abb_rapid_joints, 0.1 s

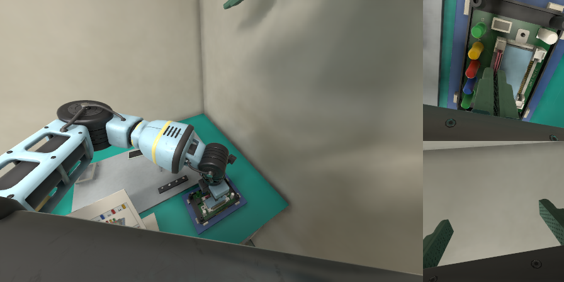R joints 161 2 -137 66 -27 19 -95, 632 53 1461, 76 56 -33, -17 -33 -93, 110. L joints 100 19 -106 113 -103 77 45, 357 39 912, 5 2 -100, -79 -61 -5, 3. Torso joints 492. Base. Camera 128 11 1417, 69 9 -71, 14 -99 0
T_ROB_R: MoveAbsJ [161.2,1.8,-136.8,66.2,-26.7,19.3,-95.3], vmax, fine, tool0;
T_ROB_R: g_MoveTo 110.0;
T_ROB_L: MoveAbsJ [99.6,18.8,-106.0,112.9,-103.4,77.3,44.6], vmax, fine, tool0;
T_ROB_L: g_MoveTo 2.9;
Set_torso [491.6];
Set_base [0.0,0.0,0.0];

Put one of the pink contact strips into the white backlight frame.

T_ROB_L: MoveAbsJ [98.9,18.6,-106.4,112.5,-104.2,76.9,44.6], vmax, fine, tool0;
T_ROB_L: g_MoveTo 0.0;
Set_base [-0.1,-0.2,0.0];
